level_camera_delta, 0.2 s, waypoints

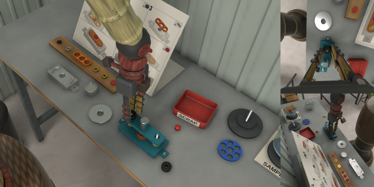R 6 780 571, 1 100 0, 51 -1 86, 34. Camera 867, 3 77 64, 100 -4 0

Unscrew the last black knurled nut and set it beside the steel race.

R500500500500560500489
